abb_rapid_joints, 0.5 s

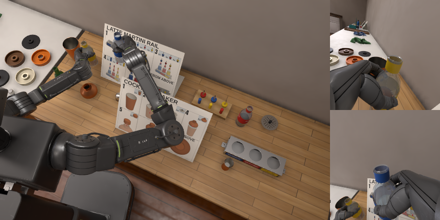R joints 40 49 -32 112 54 -56 76, 580 -162 350, 20 74 -64, 97 -26 -1, 48, tips 12 14 104, 18 75 107, 4 75 106, -11 74 102, -23 74 92. L joints 38 0 -50 63 -33 -71 148, 674 54 141, 78 -22 -58, -27 -96 0, 48, tips 13 -9 105, 17 -69 105, 3 -71 105, -10 -69 102, -23 -66 92. Torso joints 833. Base. Camera -87 -481 1243, 41 7 -91, 17 -99 0
T_ROB_R: MoveAbsJ [40.0,49.1,-31.7,112.3,54.3,-56.4,75.7], vmax, fine, tool0;
T_ROB_R: g_MoveTo 47.9;
T_ROB_R: Set_thumb [12.4,14.2,104.4];
T_ROB_R: Set_index [17.5,74.5,106.8];
T_ROB_R: Set_middle [3.9,74.9,105.6];
T_ROB_R: Set_ring [-10.8,73.8,102.2];
T_ROB_R: Set_little [-22.8,73.5,92.2];
T_ROB_L: MoveAbsJ [38.2,0.3,-49.7,62.6,-32.7,-71.5,147.8], vmax, fine, tool0;
T_ROB_L: g_MoveTo 48.2;
T_ROB_L: Set_thumb [13.2,-9.3,104.7];
T_ROB_L: Set_index [17.4,-69.5,105.2];
T_ROB_L: Set_middle [3.0,-70.7,105.1];
T_ROB_L: Set_ring [-10.4,-68.9,101.8];
T_ROB_L: Set_little [-23.5,-65.6,92.1];
Set_torso [833.3];
Set_base [0.0,0.0,0.0];

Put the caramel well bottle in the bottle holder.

T_ROB_R: MoveAbsJ [40.0,49.2,-31.6,112.4,54.4,-56.4,75.7], vmax, fine, tool0;
T_ROB_R: g_MoveTo 32.9;
T_ROB_R: Set_thumb [15.4,42.2,96.4];
T_ROB_R: Set_index [17.4,68.2,107.1];
T_ROB_R: Set_middle [4.8,57.6,103.1];
T_ROB_R: Set_ring [-10.5,69.3,102.0];
T_ROB_R: Set_little [-22.7,73.5,92.2];
T_ROB_L: MoveAbsJ [34.2,23.7,-45.6,102.5,-9.5,-70.5,123.5], vmax, fine, tool0;
T_ROB_L: g_MoveTo 33.7;
T_ROB_L: Set_thumb [15.0,-41.4,96.5];
T_ROB_L: Set_index [16.9,-51.8,102.2];
T_ROB_L: Set_middle [3.5,-59.9,103.1];
T_ROB_L: Set_ring [-10.4,-64.9,102.2];
T_ROB_L: Set_little [-23.4,-65.5,92.2];
Set_base [0.0,0.1,0.0];
